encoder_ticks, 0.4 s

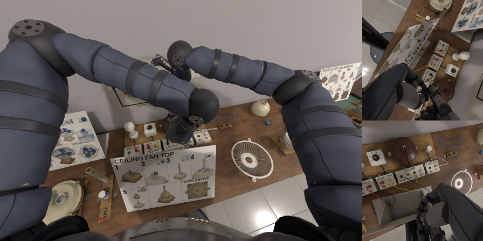R joints 93 15 -81 94 100 -100 120, 430 35 358, -56 39 -74, 53 -51 -67, 0, tips 16 37 125, 18 59 126, 7 45 62, -10 43 56, -22 42 51. L joints 111 8 -100 119 93 -96 -85, 411 27 355, 81 7 -58, 56 -38 73, 0, tips 15 -35 124, 16 -57 125, 7 -44 67, -9 -39 59, -21 -39 54. Torso joints 805. Base. Head 0 50. Camera 127 0 712, 64 0 -77, 0 -100 0
3103,2224,1121,3114,3189,906,3411,0,16,37,125,18,59,126,7,45,62,-10,43,56,-22,42,51,3311,2139,909,3403,3108,956,1082,0,15,-35,124,16,-57,125,7,-44,67,-9,-39,59,-21,-39,54,805,0,0,2048,2049,2616

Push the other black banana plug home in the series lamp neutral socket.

3103,2224,1121,3115,3188,906,3412,4,16,34,125,18,62,127,7,45,62,-10,44,55,-22,42,50,3311,2139,909,3403,3108,956,1082,0,17,-50,119,19,-41,119,7,-44,64,-10,-41,57,-21,-40,52,805,0,0,2048,2049,2615
